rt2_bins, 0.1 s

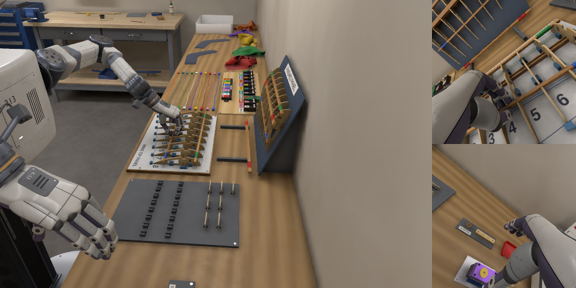R 450 -396 263, 0 -1 -100, 100 0 0, 96, tips 15 -12 123, 21 106 124, 4 106 125, -13 107 122, -28 104 102. L 452 323 28, 9 0 -100, -100 -1 -9, 6, tips 15 -37 123, 23 -58 125, 6 -58 125, -10 -44 56, -22 -40 53. Base. Camera 691 -707 646, -6 84 -54, 100 7 1

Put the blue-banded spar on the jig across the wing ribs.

0 128 128 128 128 128 128 0 128 128 128 128 128 128 128 128 128 128 128 128 128 128 128 128 128 132 128 128 128 232 128 130 128 128 126 128 128 127 128 128 130 131 129 128 129 128 128 128
